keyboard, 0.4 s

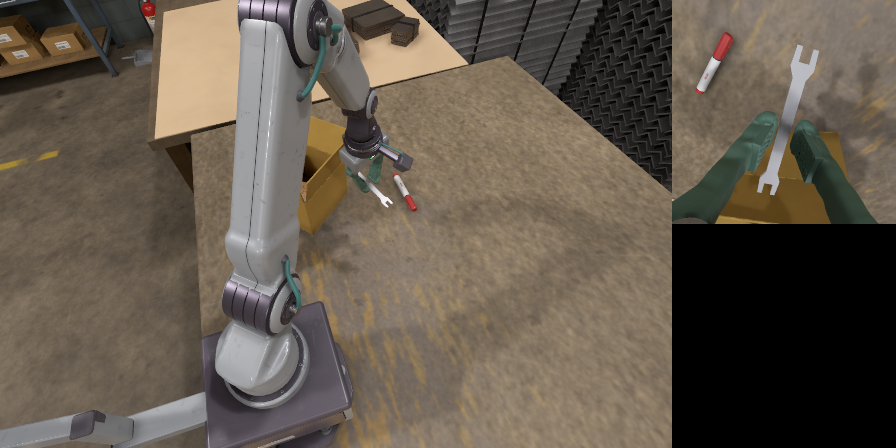R 22 539 501, 7 99 15, -77 14 -62, 14. Camera 741, -7 81 59, 100 9 0

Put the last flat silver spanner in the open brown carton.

> a53 r34 w40 i1 q33 l5 x5
